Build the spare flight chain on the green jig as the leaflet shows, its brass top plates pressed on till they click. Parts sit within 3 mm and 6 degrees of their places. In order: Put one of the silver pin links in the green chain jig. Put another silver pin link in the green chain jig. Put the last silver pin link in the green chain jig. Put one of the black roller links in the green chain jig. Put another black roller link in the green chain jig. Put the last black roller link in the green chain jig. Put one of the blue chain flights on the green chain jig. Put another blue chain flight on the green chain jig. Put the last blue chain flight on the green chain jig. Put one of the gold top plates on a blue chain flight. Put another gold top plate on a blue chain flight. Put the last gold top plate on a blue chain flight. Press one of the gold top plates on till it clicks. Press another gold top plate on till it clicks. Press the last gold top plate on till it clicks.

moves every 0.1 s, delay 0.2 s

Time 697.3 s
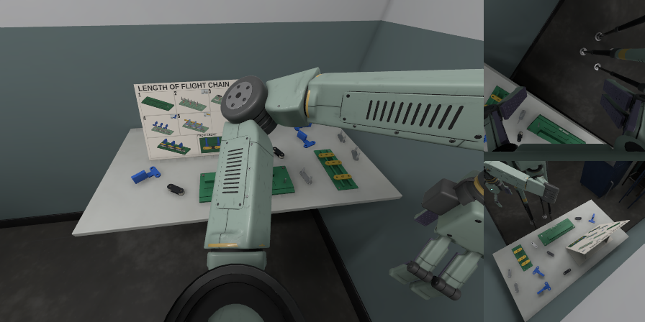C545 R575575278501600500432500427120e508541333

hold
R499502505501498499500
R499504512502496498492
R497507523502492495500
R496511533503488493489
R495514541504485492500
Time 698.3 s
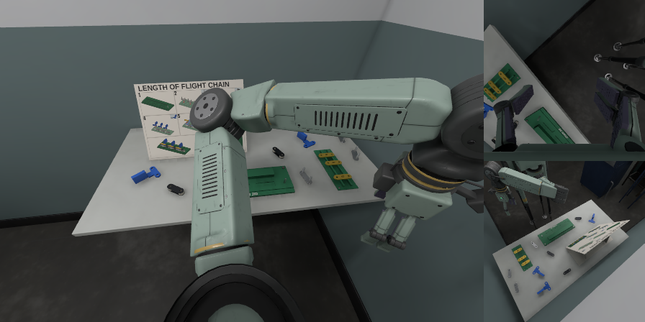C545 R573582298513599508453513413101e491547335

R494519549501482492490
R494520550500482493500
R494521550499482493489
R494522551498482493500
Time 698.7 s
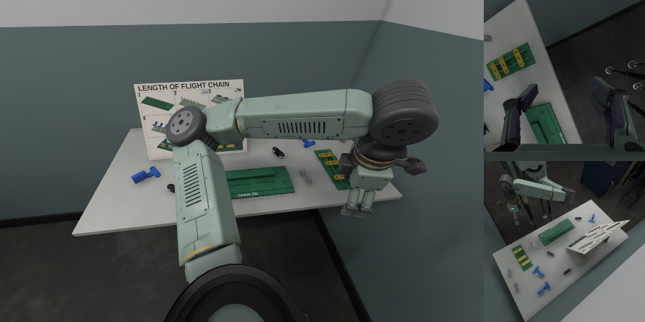C545 R571588315521597513475519405090e476557334

R494523551497482493490
R494523550495483492500
R494523548494484492491e485531496
R495524546493485492500
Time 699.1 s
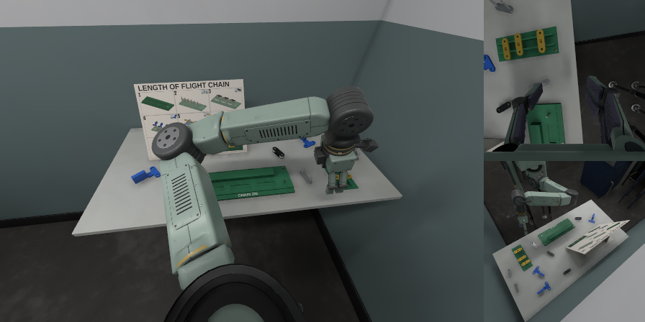C545 R568598339527595516505516401074e466566332

R496526543493485492495
R496525535494488493500
R497521524496492495500
R499514512
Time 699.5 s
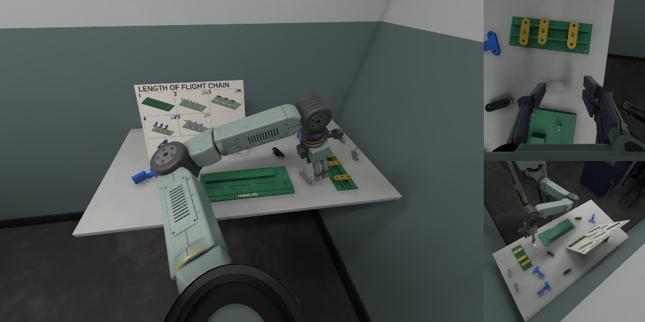C545 R566609357535593513527503404066e461579330

R501506504500499499500
hold
hold
R500502499
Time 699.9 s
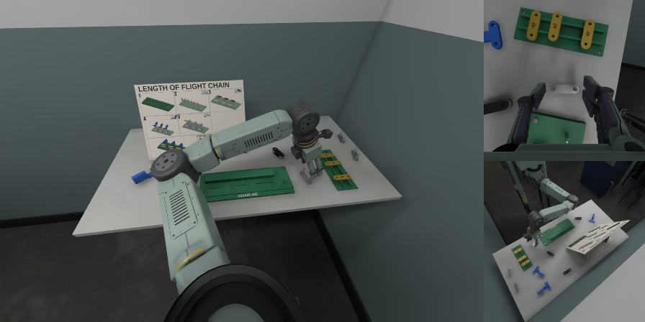C545 R565614362537592512532500405066e459584329

R500508499
R499516498
R499521499
R500520499500500500460
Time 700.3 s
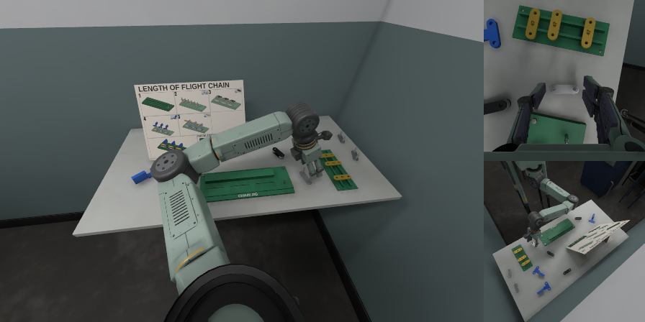C545 R565615362537592512532500405066e459585329

R500513501500499500460
R500505501500499500460
R500500501500500500460
R500500500500500500490
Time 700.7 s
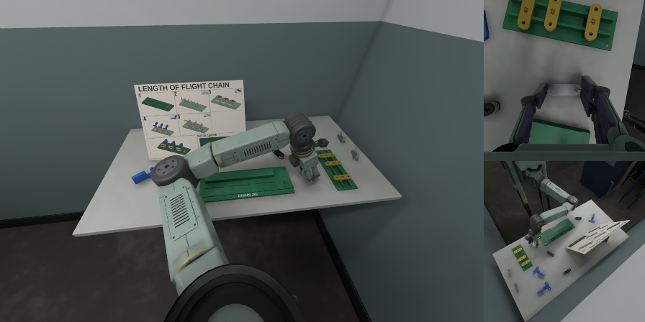C545 R565623361537592513532500405059e458589328

R500500500500500500490
R500500500500500500490
hold
hold
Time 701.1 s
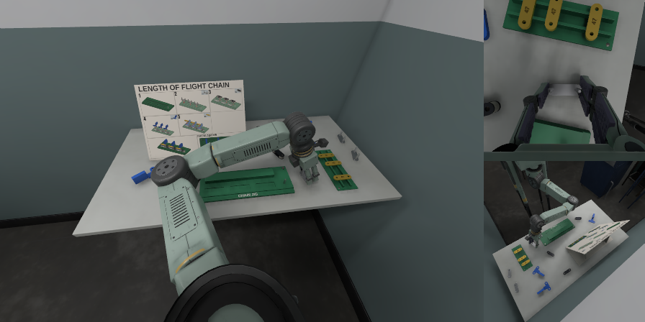C545 R565623361537592513532500405054e458589328

hold
R500491500
R498481499500498500500
R493473498499493501500
R487472496499487503500
R483479495499483503500
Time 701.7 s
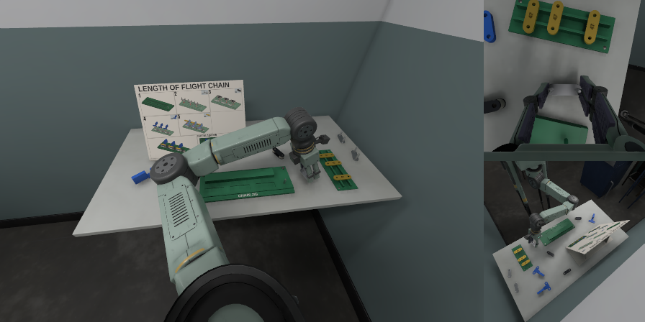C545 R564618361537592513534500406054e458587328

R481488495499482503500
R481495495499482503500
R481496495499481502500e491495495
R481497494499481502500
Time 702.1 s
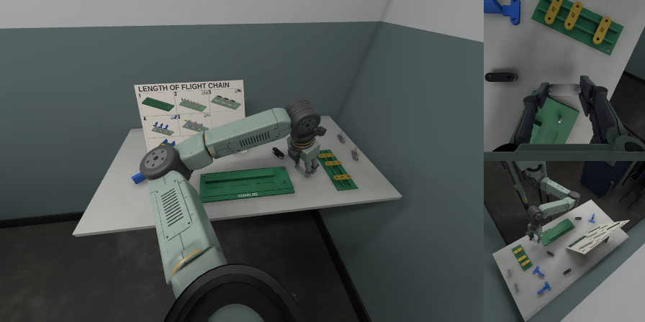C545 R557611359529594520555501417054e455579327

R481498495499481501500
R481498495499481501500
R481499494499481501500
R480499494500481500500
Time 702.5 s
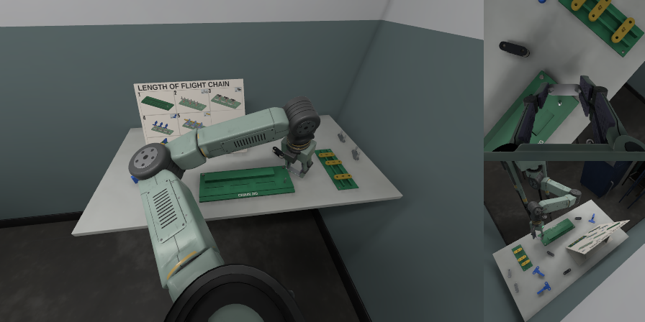C545 R550609357521594526576501435054e452576325

R481499494500481500500
R480499494500480500500
R481499494500481500500
R481499495501481499500
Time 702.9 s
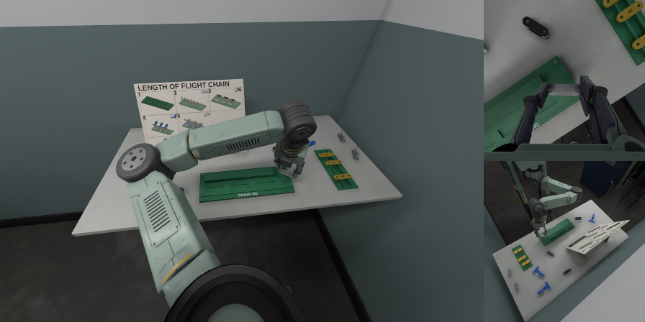C545 R541608355513594530591501458054e447574322

R481500495501481499500
R481500495502481500500e489487491
R481502494502481500500e489479489
R481506494502482500500e491485490
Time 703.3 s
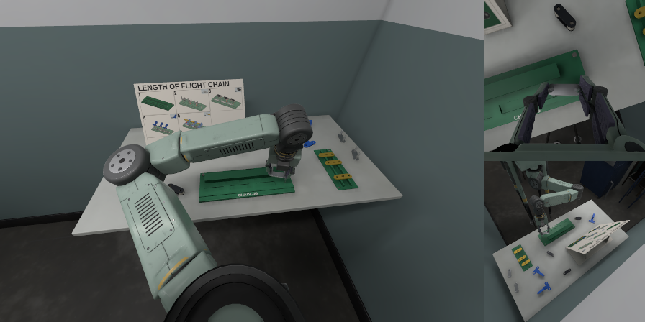C545 R535608353507594534598500481054e443572319

R483512494502483499500e490496491
R488517496502488499500e495505495
R493519498501493500500
R497515499
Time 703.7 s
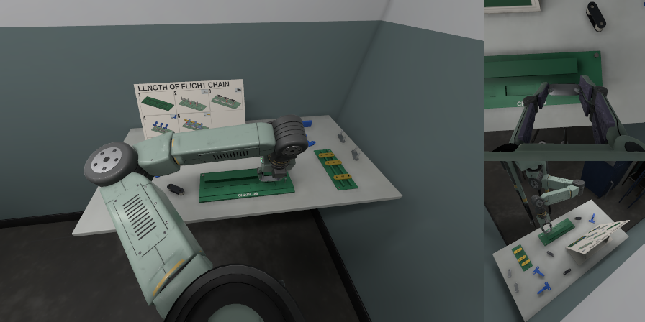C545 R526612350498593538600499509054e439567315

R499509500
hold
R500501500
hold
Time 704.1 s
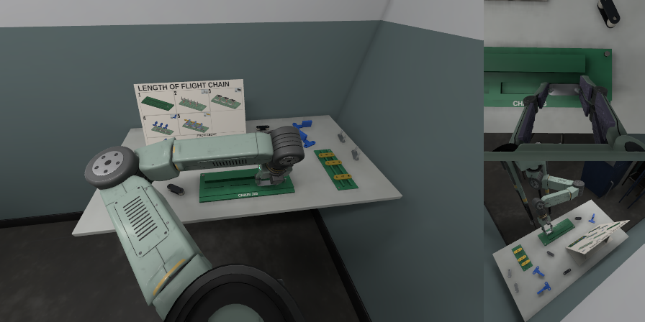C545 R525617350496592538599499513054e438569314

hold
R500502500501500500500
R499504500
R499506500
R500506500
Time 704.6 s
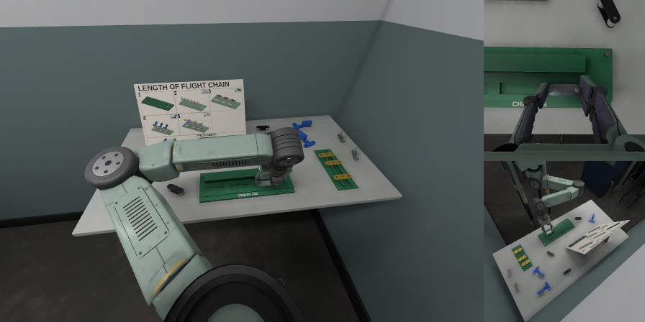C545 R525618350496592539599499513054e438570314

hold
hold
hold
R500500500500500500511
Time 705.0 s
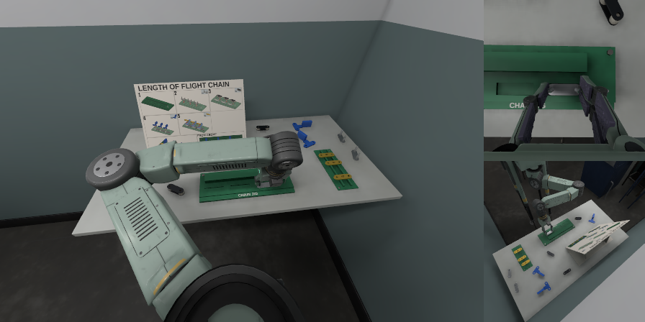C545 R525620350496592539599499513054e438571314

hold
hold
hold
hold
hold
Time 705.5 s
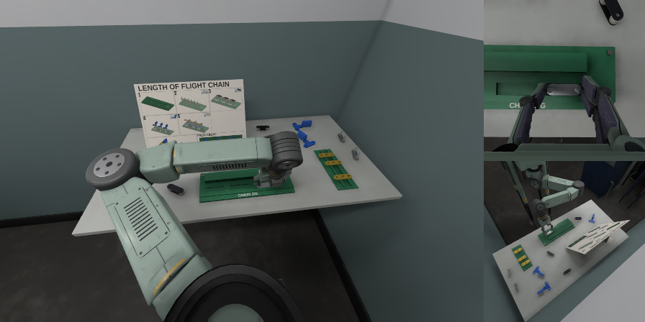C545 R525620350496592539599499513065e438571314

R500490500
R500481500500501500500
R502475504499505501500
R504477507497510502500
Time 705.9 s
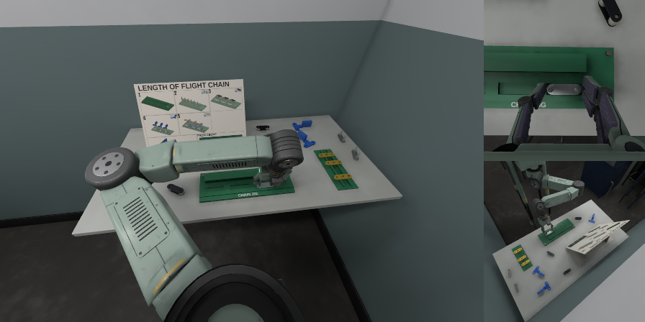C545 R525617350496592539599499513065e438570314

R507482511495515502500
R507488512495518502500
R508492513495519502500
R508494513495520501500
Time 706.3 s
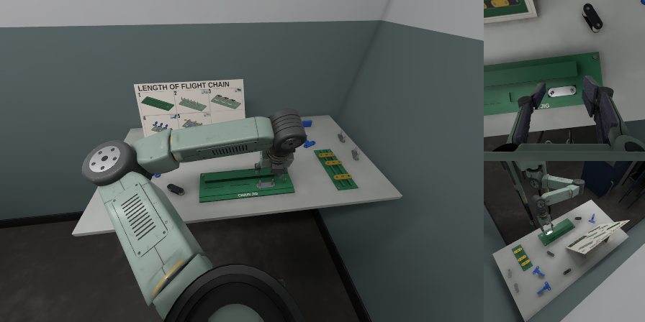C545 R527609353500594535600502497065e439566315

R508495512496520501500
R508495513497520501500
R508494513497520500500
R508495513497519500500
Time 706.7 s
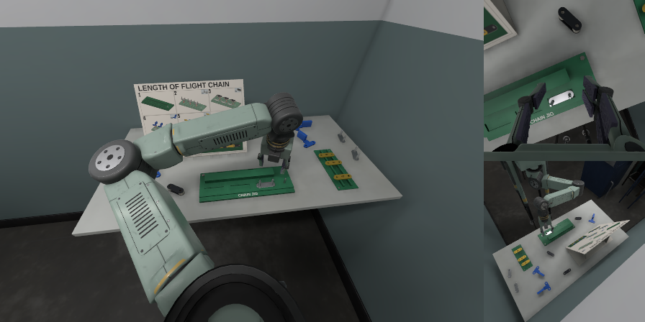C545 R530606358506596527595503469065e441566316

R508496512497519500500
R508496512498520499500
R508496512498520499500
R507496512498518499500
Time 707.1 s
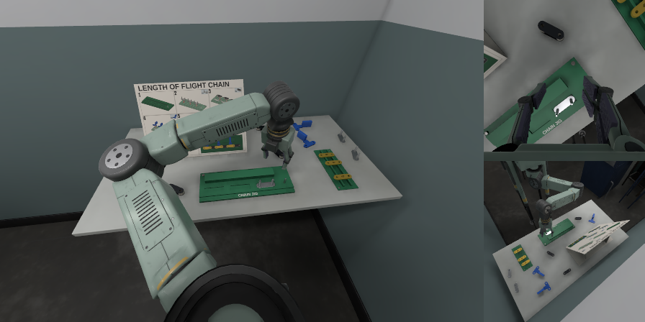C545 R533604364513597520583501444065e444567319

R505497509499514499500
R504498507500510499500
R502499503500505499500
hold
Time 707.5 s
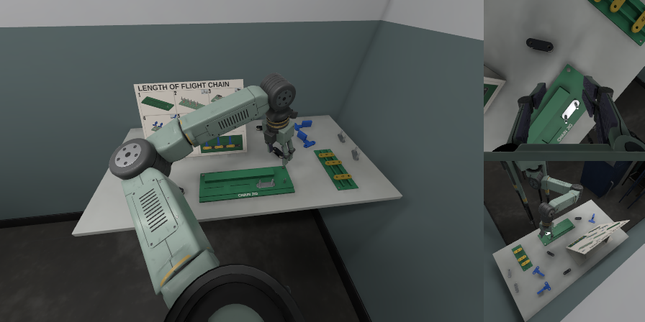C545 R536603368519597514567498426065e446569321

hold
hold
B500498500
B500493500
B500487500
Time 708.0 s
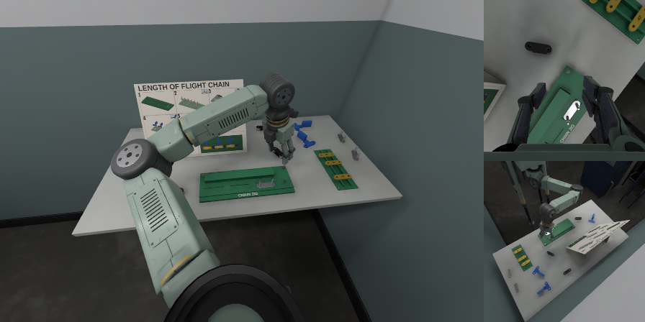C545 R536603368520597514565498424065e447570322

B500482500
B500478500
B500473500
B500469500
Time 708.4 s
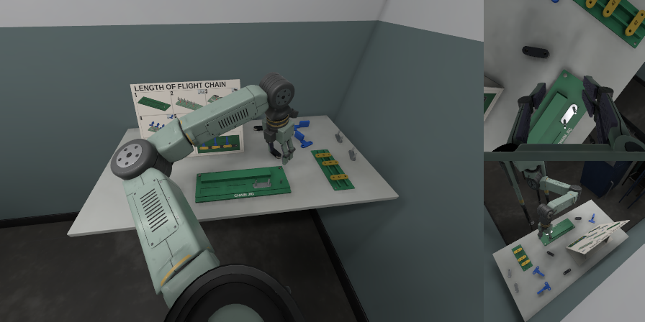C545 R536603368520597514565498424065e448570322

B500465500
B500462500
B500460500
B500458500
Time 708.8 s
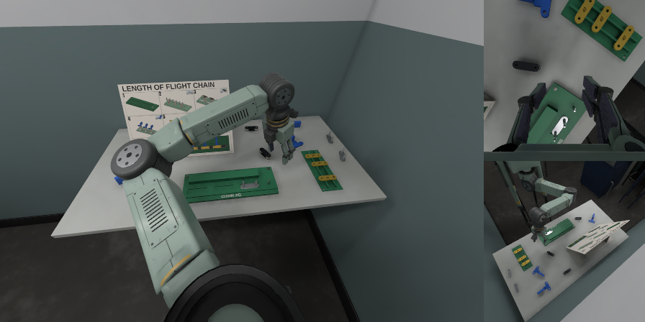C545 R536603368520597514565498424065e447570321

B500455500
B500455499
B500454499
B500455500
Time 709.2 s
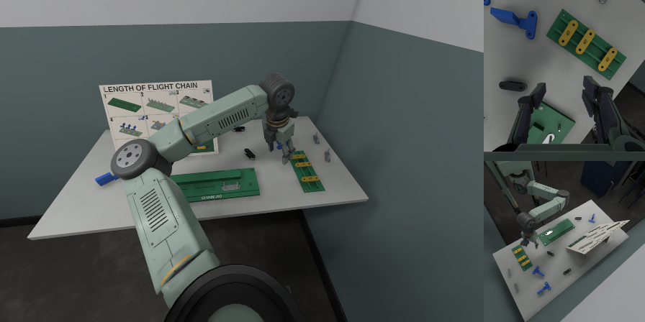C545 R536603368520597514565498424065e447570322

B500456500
B500456500
B500459500
B500462500
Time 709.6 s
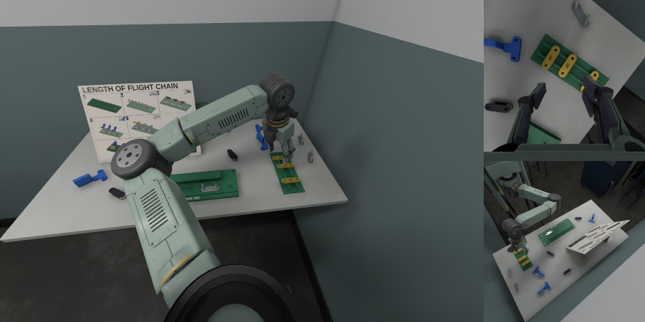C545 R536603368520597514565498424065e447570322

B500465500
B500468500
B500472500
B500477500
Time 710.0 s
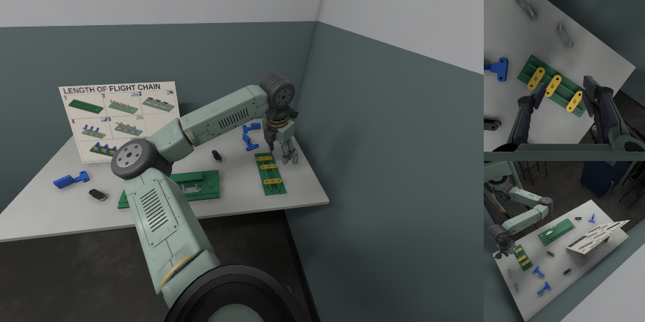C545 R536603368520597514565498424065e447570322

B500481500
B500486500
B500492500
hold
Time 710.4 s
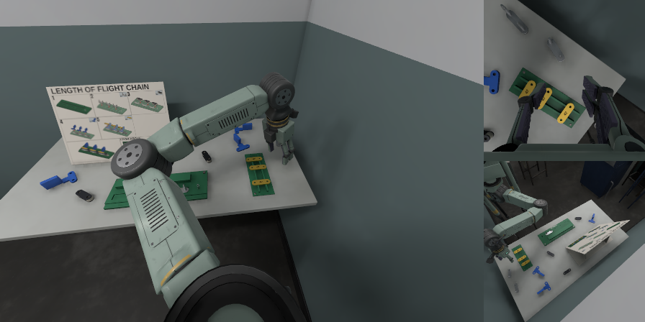C545 R536603368520597514565498424065e447570322

hold
hold
hold
hold
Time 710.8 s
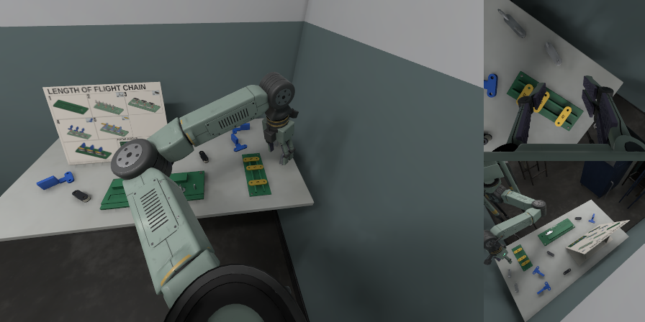C545 R536603368520597514565498424065e447570322

R501501502500503500500
R502502504500506499500
R504503507499511499500
R505504510499515498500
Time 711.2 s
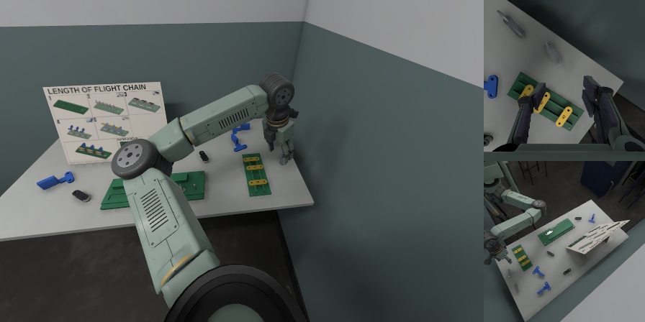C545 R536603369520597513564498423065e447570322

R507505511500517497500
R507506512500518497500
R507505512500519497500
R507505512500518497500
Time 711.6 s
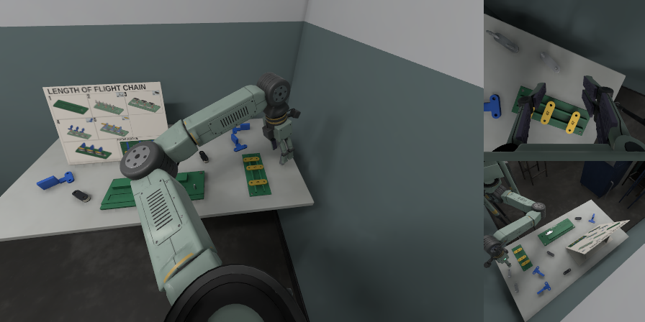C545 R538604372524597508548495413065e449573323

R507505512501518496500
R506506512501518495500
R506506511502518495500
R506506511502517495500
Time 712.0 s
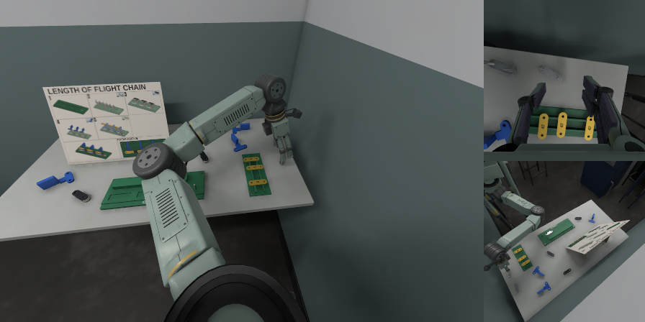C545 R542607378531595500520494402065e453577326

R507506512502517495500
R507507512502517495500
R506508511503517495500
R506508510503516495500
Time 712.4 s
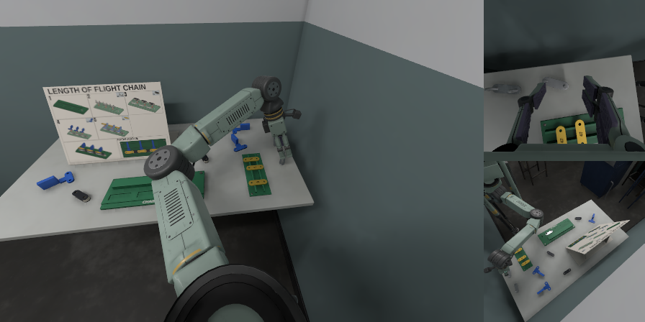C545 R544609383537593494495495400065e457580328

R504508508502512495500
R503507506501508497500
R501504503501504499500
hold
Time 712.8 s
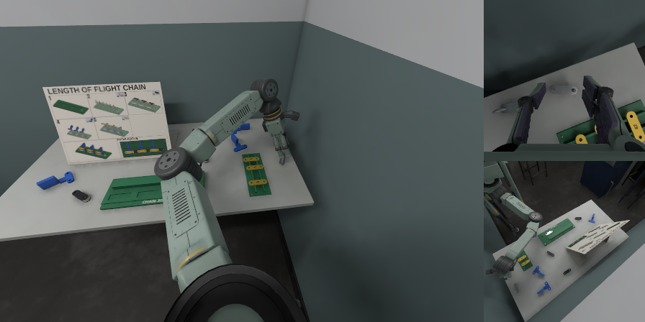C545 R546613386542590488474499403065e462584330

hold
R499509499
R499517498
R499522499500500499500
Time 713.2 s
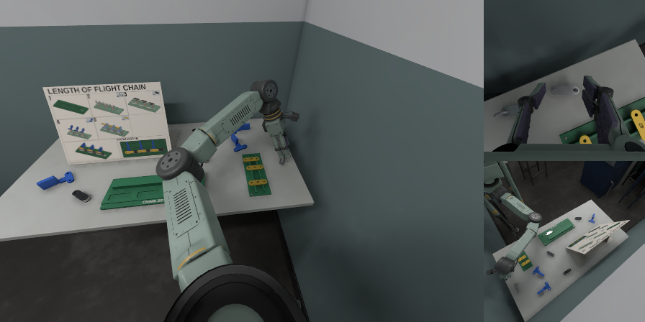C545 R547613387542590488472500404065e462584331

R500519500500500499460
R500512500500500500460
R500505501500500500460
R500500501500500500460
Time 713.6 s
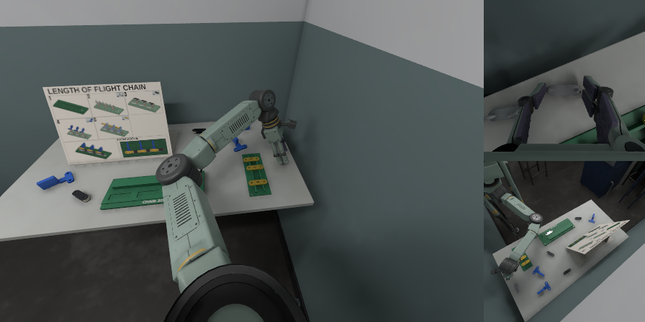C545 R546622386542590488472500404063e461589329

R500500501500500500490
R500500500500500500490
R500500500500500500490
hold
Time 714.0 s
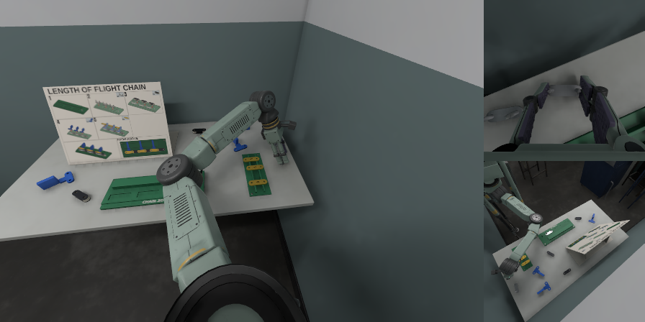C545 R546622387542590488472500404054e461589329

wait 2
R497492499500498501500
R492484497501496502500
R482480493502492505500
R472482490502487507500e476488488
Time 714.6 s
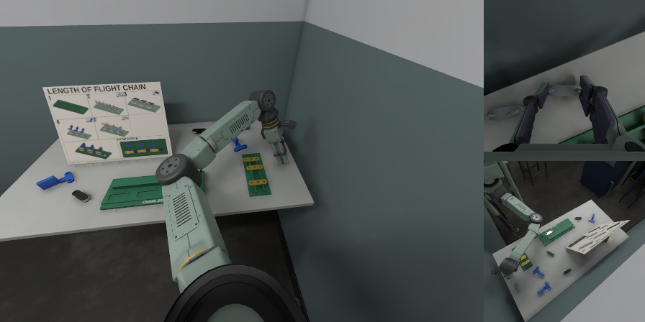C545 R546620386542590489474500404054e461589329

R466486488503484508500e472491484
R464489488503484508500
R463492487504484508500
R463493487504483507500
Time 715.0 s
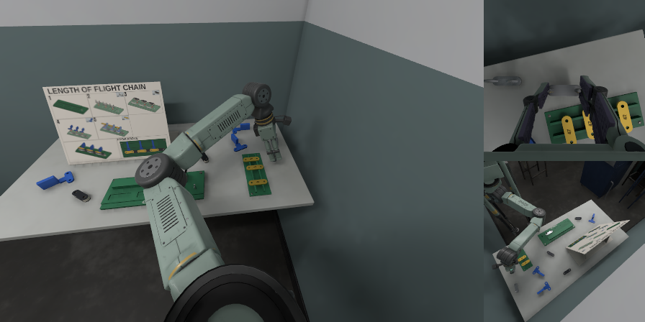C545 R534613382534594500492503400054e452584325

R463494487504482506500
R463494487504483506500
R462494486504482505500
R461494486504482504500
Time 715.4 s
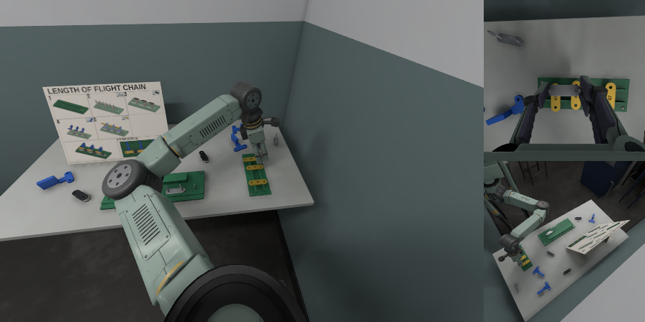C545 R519611377524596513516509402054e440580316

R461495486503482503500
R460495486503482503500e479498471
R458495484503481502500e479500469
R458495484502481501500
